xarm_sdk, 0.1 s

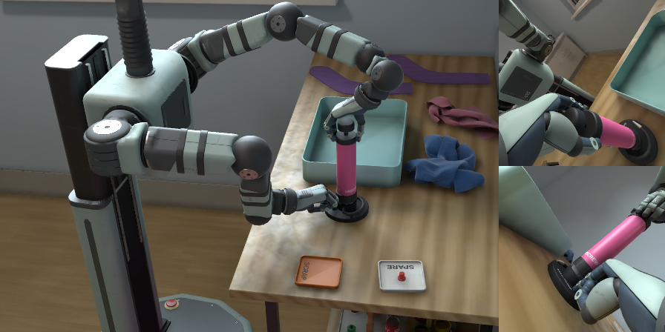R 474 104 17, 55 32 -77, 67 38 64, 0, tips 18 37 67, 14 43 105, 5 37 62, -9 34 56. L 504 132 220, 0 -1 -100, 100 -9 0, 44, tips 11 -11 104, 18 -67 105, 3 -68 105, -10 -64 102. Base. Camera 831 -1401 1158, -30 79 -54, 95 31 -7
right.set_servo_cartesian([473.6, 103.7, 17.0, 140.3, -0.4, 119.5])
right.set_gripper_position(0)
right.move_thumb(17.8, 37.1, 67.4)
right.move_index(14.0, 42.7, 105.3)
right.move_middle(5.1, 36.7, 62.3)
right.move_ring(-8.5, 33.7, 55.7)
left.set_servo_cartesian([504.2, 132.3, 219.6, -179.9, 0.7, 84.7])
left.set_gripper_position(462)
left.move_thumb(11.5, -11.5, 104.5)
left.move_index(18.3, -67.5, 105.3)
left.move_middle(3.5, -68.3, 105.2)
left.move_ring(-10.1, -63.7, 102.1)
base.move(0.0, 0.0, 0.0)

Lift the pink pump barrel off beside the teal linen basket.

right.set_servo_cartesian([472.6, 102.9, 10.4, 140.9, 0.0, 119.6])
right.move_thumb(18.0, 37.2, 67.8)
right.move_index(14.9, 38.1, 103.4)
right.move_middle(5.1, 36.7, 62.2)
right.move_ring(-8.8, 33.9, 55.4)
left.set_servo_cartesian([502.5, 132.3, 220.0, -179.9, 0.7, 110.7])
left.set_gripper_position(305)
left.move_thumb(15.5, -40.5, 97.5)
left.move_index(17.3, -50.0, 102.2)
left.move_middle(3.4, -57.6, 103.3)
left.move_ring(-10.1, -62.0, 102.1)
base.move(0.1, -0.1, 0.0)
